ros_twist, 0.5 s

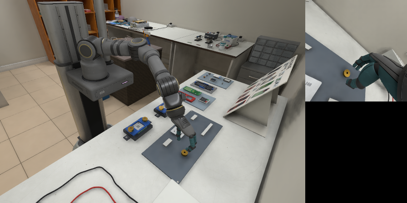R 679 -30 861, 0 0 -100, 98 -21 0, 37, tips 13 15 104, 20 65 105, 6 65 105. Base. Camera 830 -397 1315, -52 62 -59, 74 67 4

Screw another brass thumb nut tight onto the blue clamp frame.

twist: {linear: {x: 0.009, y: -0.005, z: -0.016}, angular: {x: 0.00, y: 0.00, z: 0.00}}
gripper: {position: 0.037}
thumb: {thumb_x: 0.000, thumb_y: 0.000, thumb_z: 0.000}
index: {index_x: 0.000, index_y: 0.000, index_z: 0.000}
middle: {middle_x: 0.000, middle_y: 0.000, middle_z: 0.000}
cmd_vel: {linear: {x: 0.000, y: 0.000}, angular: {z: 0.000}}
